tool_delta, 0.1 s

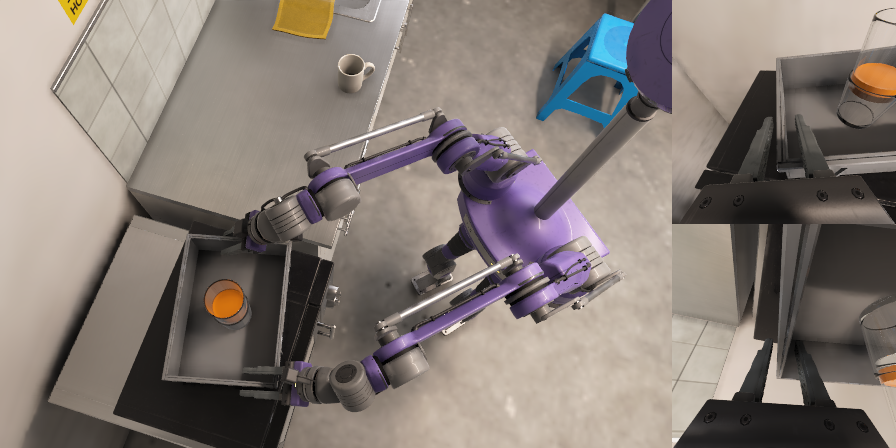R -212 1147 377, -62 79 4, -7 0 -100, 32. L -149 1137 77, -87 49 6, 7 0 100, 32. Camera 1423, 3 94 35, 100 -3 0

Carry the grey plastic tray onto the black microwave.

R501500488 L504499488
